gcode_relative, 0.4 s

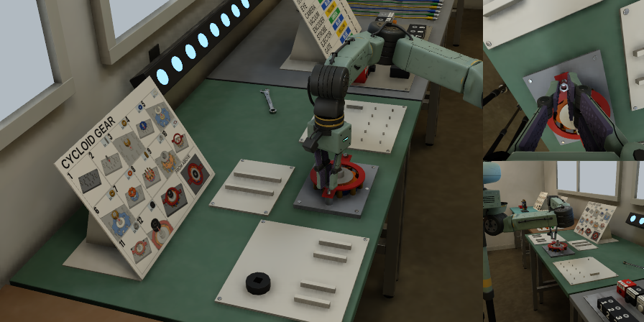R 636 85 72, 0 0 -100, 81 -59 0, 11. Base. Camera 679 1383 912, 10 -85 -52, -99 -8 -6

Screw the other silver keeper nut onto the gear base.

G91 G1 X-0.4 Y-0.3 Z-2.2 A0.0 B0.1 C0.2 S7.2
